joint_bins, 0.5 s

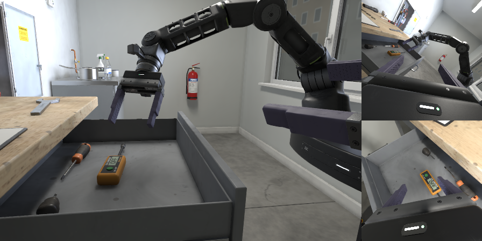R joints -29 54 -53 71 66 67 80, 691 -86 138, 27 58 -77, 91 -40 2, 98. L joints -80 -54 -94 103 13 71 104, 460 273 254, 29 -95 -7, -86 -29 42, 110. Torso joints 451. Camera 662 538 282, -16 -96 -23, -99 16 2

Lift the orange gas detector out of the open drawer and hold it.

152 173 137 64 125 131 162 227 128 128 128 128 128 128 128 255 128
